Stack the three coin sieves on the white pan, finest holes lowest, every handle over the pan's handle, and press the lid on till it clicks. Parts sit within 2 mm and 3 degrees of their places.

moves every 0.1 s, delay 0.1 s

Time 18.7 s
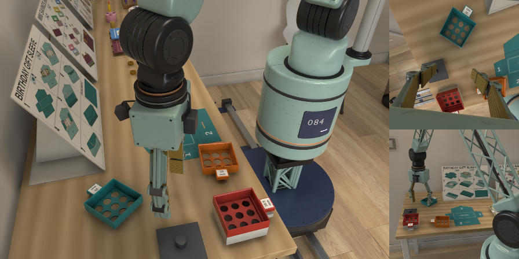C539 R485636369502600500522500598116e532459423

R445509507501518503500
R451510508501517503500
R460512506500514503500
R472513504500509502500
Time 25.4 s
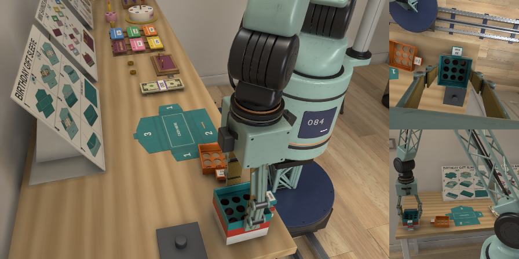C539 R527641363500600500527500404095e555454415

hold
hold
hold
R500500500
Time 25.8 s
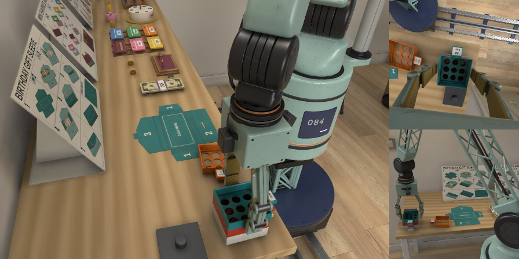C539 R527641363500600500528500404116e555454415

R500494500
R500482500
R499473504500497500500
R498472512501491500500
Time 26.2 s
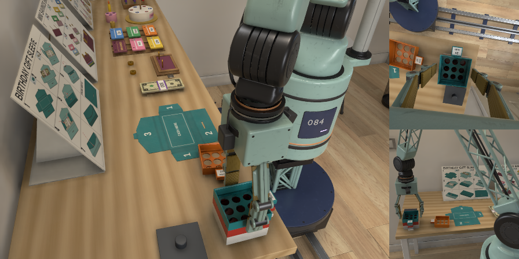C539 R527637363500600499528500404116e556452417

R495478523501482500500
R493488533501473500500
R492497540501468500500
R492503542501466500500
